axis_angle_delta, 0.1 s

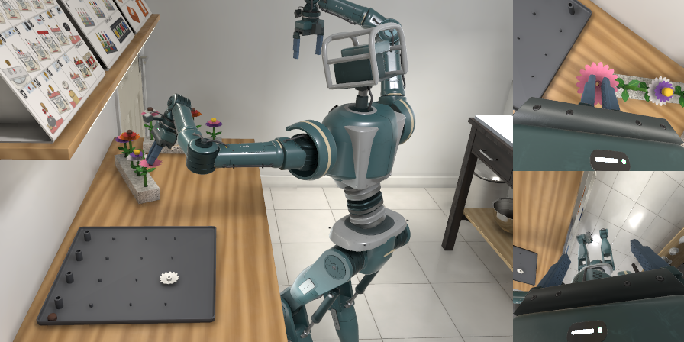R 395 -132 485, 0 0 -100, 0 -100 0, 110. L 478 507 193, 15 48 -86, 95 -31 0, 12. Base. Camera -841 1236 899, 66 -61 -45, -66 -75 4

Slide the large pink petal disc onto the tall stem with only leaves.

right position: 0.0 0.0 0.0
left position: 1.7 -3.0 2.5; rotation: -0.07 -0.03 -1.00 6.7; gripper: 0.0
base: 0.0 0.0 0.0
